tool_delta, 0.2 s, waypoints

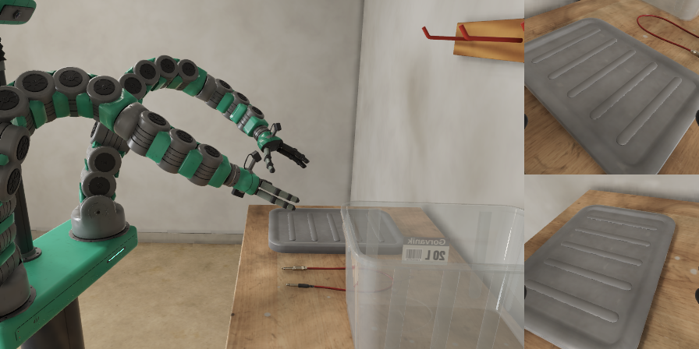R 50 416 1148, 81 44 38, 41 3 -91, 126, tips 0 -75 145, 12 74 147, -12 74 147. L 89 416 1418, 54 51 -66, -76 -3 -65, 126, tips 0 75 146, 12 -74 147, -12 -74 146. Camera 589, 0 30 95, 100 -1 0

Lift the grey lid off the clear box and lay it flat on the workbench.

done
